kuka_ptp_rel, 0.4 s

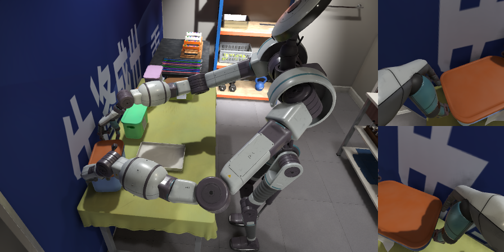R joints 69 13 -54 56 48 -56 29, 912 11 163, -9 25 -96, 99 16 -5, 38, tips 22 18 153, 21 98 155, 8 54 93. L joints 62 40 -53 71 57 -50 37, 872 291 154, 1 -35 -94, -99 -14 4, 38, tips 21 -17 153, 21 -98 155, 8 -54 93. Torso joints 551. Base. Camera 387 1036 1125, 5 -78 -63, -100 -9 2

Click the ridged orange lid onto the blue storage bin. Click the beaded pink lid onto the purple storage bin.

R: PTP_REL {A1 -0.68, A2 0.52, A3 0.09, A4 0.53, A5 -0.09, A6 0.31, A7 -0.09}
R: GRIP(36.5)
L: PTP_REL {A1 -0.45, A2 -0.35, A3 0.03, A4 -0.11, A5 0.15, A6 0.09, A7 0.02}
L: GRIP(37.3)
L: SET_index({index_x -0.2, index_y -0.4, index_z -1.3})
